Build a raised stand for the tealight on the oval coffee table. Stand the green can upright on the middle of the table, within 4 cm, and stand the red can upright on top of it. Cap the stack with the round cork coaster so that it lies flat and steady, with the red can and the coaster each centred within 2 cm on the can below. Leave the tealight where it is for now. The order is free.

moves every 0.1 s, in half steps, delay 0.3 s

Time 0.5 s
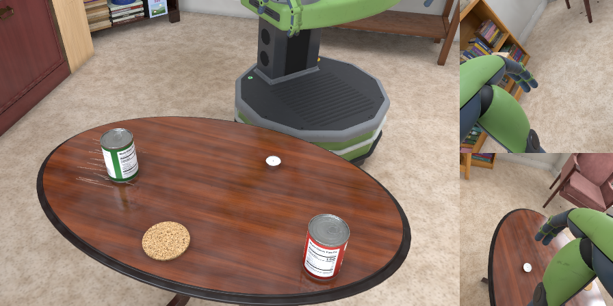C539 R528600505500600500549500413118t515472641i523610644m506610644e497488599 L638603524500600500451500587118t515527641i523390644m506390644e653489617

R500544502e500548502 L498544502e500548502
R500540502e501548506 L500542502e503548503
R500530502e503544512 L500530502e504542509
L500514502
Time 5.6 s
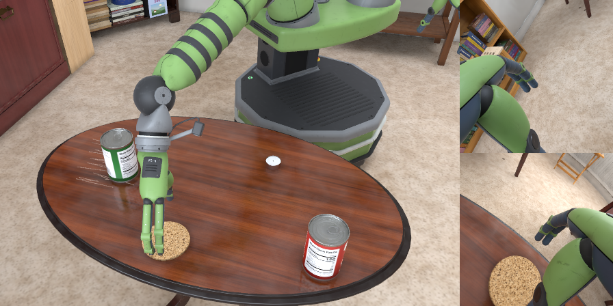C539 R468660401500600500492500400118t515472641i523610644m506610644e516577503 L638619524500600500451500587118t515527641i523390644m506390644e653503618

R501550504
R502542502
R500538502e495532497
R502524502e502524498
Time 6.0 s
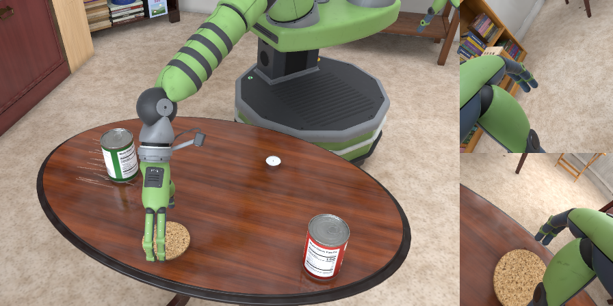C539 R468669402500600500492500400118t515472641i523610644m506610644e516581503 L638619524500600500451500587118t515527641i523390644m506390644e653503618

hold
R501508504
Rm500502501
hold
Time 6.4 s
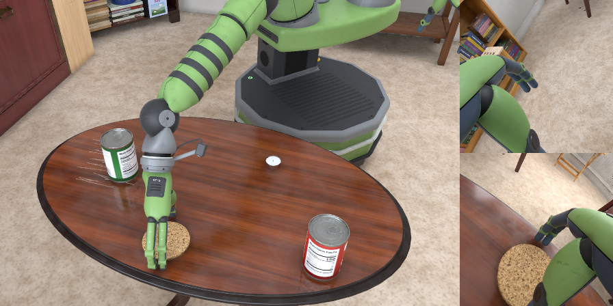C539 R468673401499600499492499400118t515472641i523610644m506609643e515584502 L638618524500600500451500587118t515527641i523390644m506390644e653503618

R502506508m500503501
R505504521505500497500m500504501
R506502538
R506500556505498497500m500501502
R506500566m500496502
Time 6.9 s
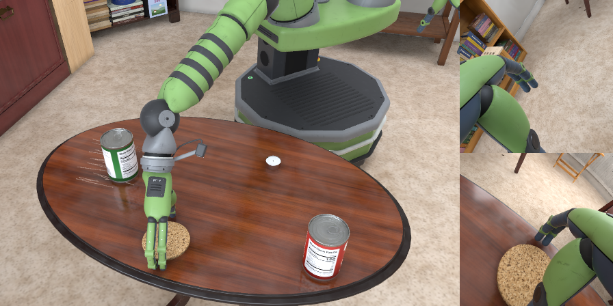C539 R468673402499600498492498400118t515472641i523610644m506610643e516583502 L638619524500600500451500587118t515527641i523390644m506390644e653503618

R506500574m500494502
R508502576506500499500m500492502e513440513
R507502576m500492501
R508502574m500491501
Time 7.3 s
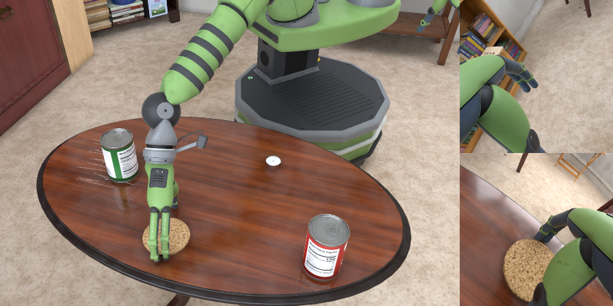C539 R469673411500600499492499400118t515472641i523611644m506617643e517570504 L638619524500600500451500587118t515527641i523390644m506390644e653503618

R507502576m500491501
R507502576m500492501
R507502576
R508502574e498460519
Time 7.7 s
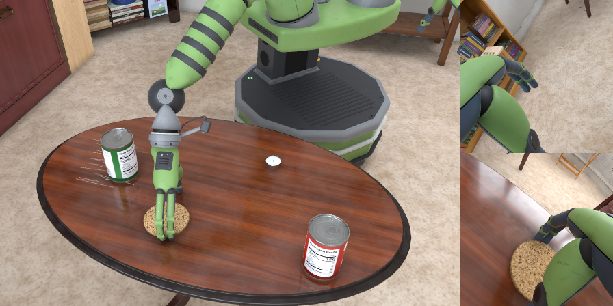C539 R470673423500600500492500400118t515472641i523611644m506613644e518559508 L638619524500600500451500587118t515527641i523390644m506390644e653503618

R508502574e500462518
R507502576e500464518
R507502576
R507500576
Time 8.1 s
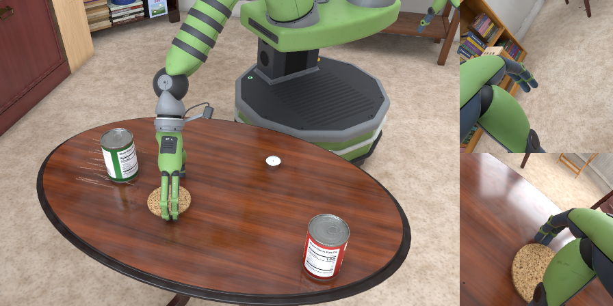C539 R471672435500600500492500400118t515472641i523611644m506610644e516552511 L638619524500600500451500587118t515527641i523390644m506390644e653503618

R508500574
R508500574m499497501
R508500574m499498501
R506500574
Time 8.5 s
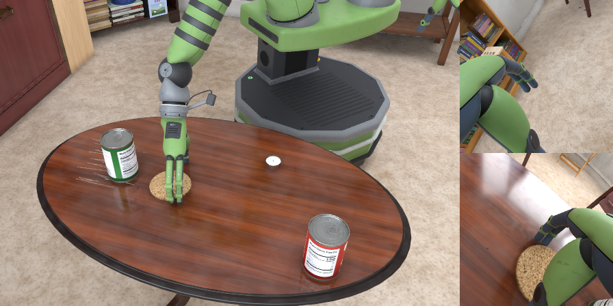C539 R472672449500600500492500400118t515472641i523611644m506609644e516543516 L638619524500600500451500587118t515527641i523390644m506390644e653503618

R506500574m500499500
R506500574
R506500574
R508500572m501499500
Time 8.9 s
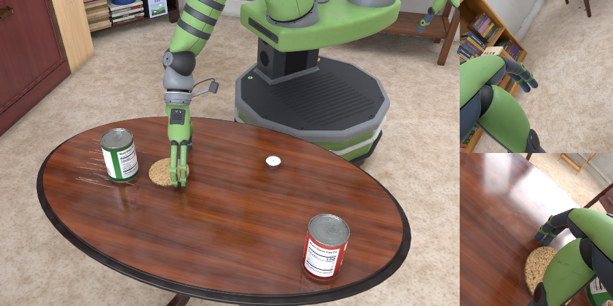C539 R473672462500600500492500400118t515472641i523611644m505609644e516538519 L638619524500600500451500587118t515527641i523390644m506390644e653503618

R508498572m501499500
R506498572m501499500
R506498572
R506498572m500500501
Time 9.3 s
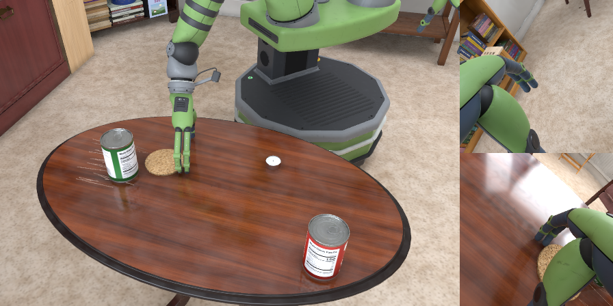C539 R474672475500600501492501400118t515472641i523611644m506609644e516535522 L638619524500600500451500587118t515527641i523390644m506390644e653503618

R507498570
R505498571m499500500
R507498570m499500500
R505498571
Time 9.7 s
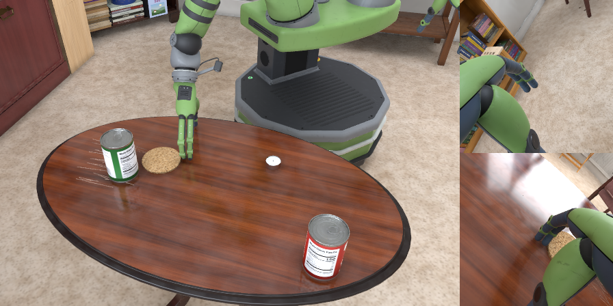C539 R475672488500600501492501400118t515472641i523611644m507610644e515532525 L638619524500600500451500587118t515527641i523390644m506390644e653503618

R505498571
R505498569
R504498567
R505498560
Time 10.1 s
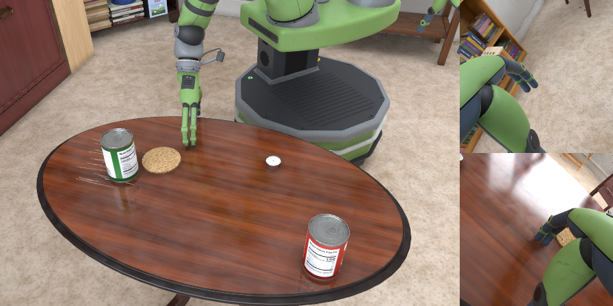C539 R476672501500600501492501400118t515472641i523611644m506610644e513530526 L638619524500600500451500587118t515527641i523390644m506390644e653503618

R504496548
R504494536
R502480520e491478524
R501468506
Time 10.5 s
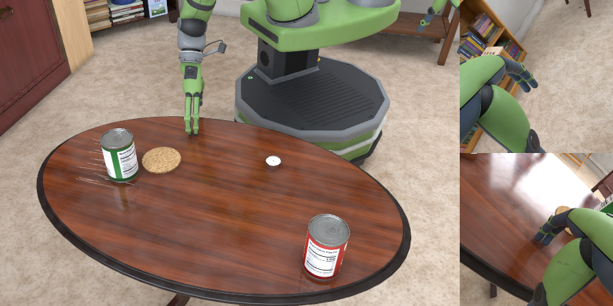C539 R477672513500600501492501400118t515472641i523611644m506610644e511530528 L638619524500600500451500587118t515527641i523390644m506390644e653503618

R500470498
hold
hold
hold
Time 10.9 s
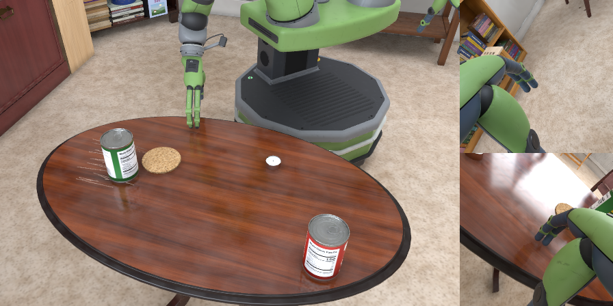C539 R477669516500600501492502400118t515472641i523611644m506610644e510526531 L638619524500600500451500587118t515527641i523390644m506390644e653503618

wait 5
R500474502496504501500
R500446498493512504500
R488420482489520505500
R473414461487524505500
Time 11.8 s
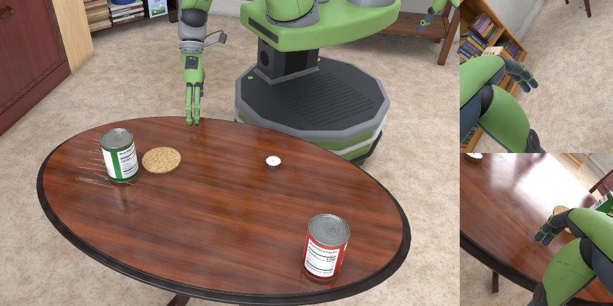C539 R477668515501600502492502400118t515472641i523611644m506610644e510524533 L638619524500600500451500587118t515527641i523390644m506390644e653503618

R453428437485528505500
R440448415485528507500
R433464402485526507500e513510477
R431468400485526507500
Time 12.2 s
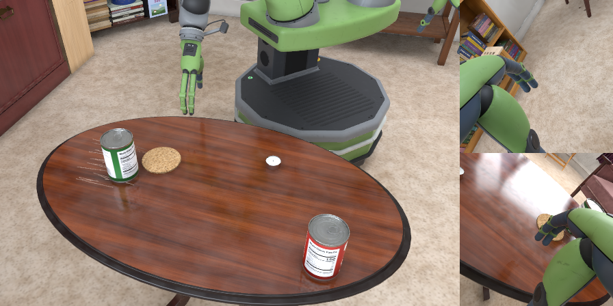C539 R475656512498600496482495402118t515472641i523611644m506610644e511514547 L639619524500600500451500587118t515527641i523390644m506390644e653503618

R431466400483526508500
R431466400483526508500
R433466398483526508500e537538437
R431468400485526507500e539544434
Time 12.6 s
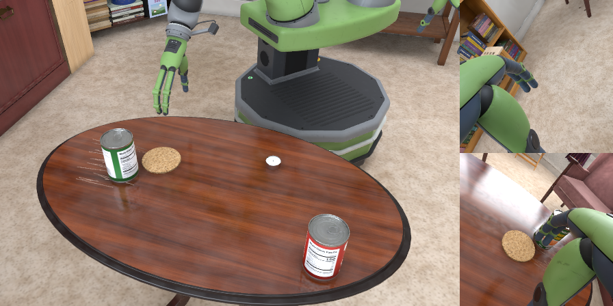C539 R461647492492599487463485408118t515472641i523611644m506610644e514514544 L638619524500600500451500587118t515527641i523390644m506390644e653503618

R433468400485526507500e533548435
R431468402485526507500e533552435
R440470413485522507500e535554437
R452476429487518507500e536554441
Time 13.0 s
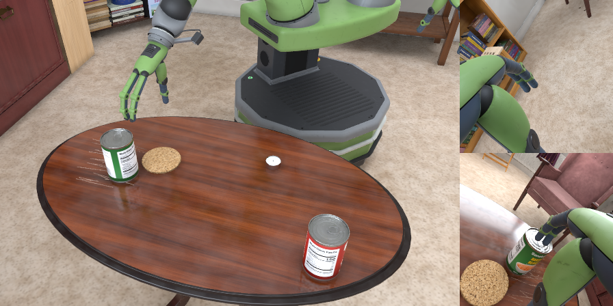C539 R449642475486597480451476416118t515472641i523611644m506610644e518519536 L638619524500600500451500587118t515527641i523390644m506390644e653503618

R472484457e526538461
R488492482497506503500e516520478
hold
hold
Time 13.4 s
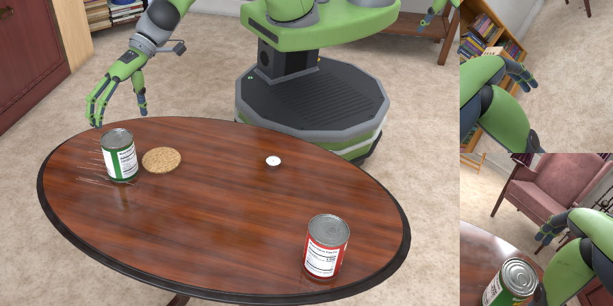C539 R438637458480595475441468426118t515472641i523611644m506610644e523528526 L638619524500600500451500587118t515527641i523390644m506390644e653503618

hold
hold
hold
hold
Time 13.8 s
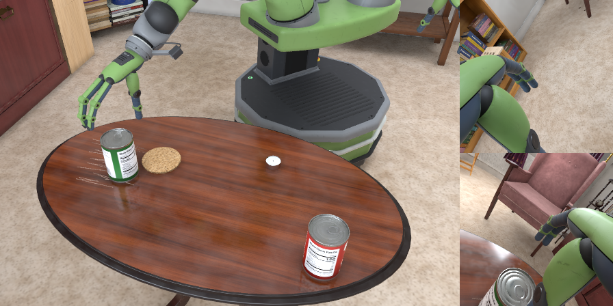C539 R436636456478594474439466428118t515472641i523611644m506610644e525530523 L638619524500600500451500587118t515527641i523390644m506390644e653503618

R499496504
hold
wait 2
R500518498t500503501i500497500m500497499
R499538496t500505502i500495500m500495500
